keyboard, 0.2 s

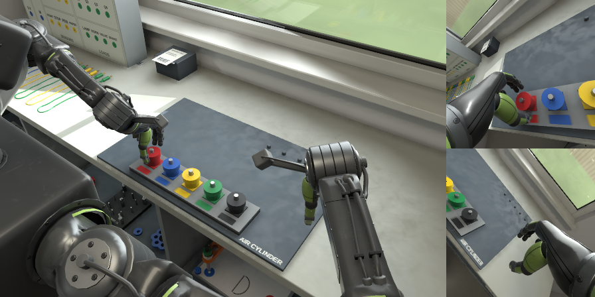R 157 551 474, -1 100 -1, 30 1 96, 58, tips 15 10 124, 24 83 125, 6 83 125, -10 40 66, -21 40 59. L -206 640 750, 0 100 0, -25 0 -97, 58, tips 15 -10 124, 24 -83 125, 6 -83 126, -10 -40 66, -22 -39 59. Base. Camera 709, -2 65 76, 100 2 0

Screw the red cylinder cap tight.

R> x1 L> f2 q5
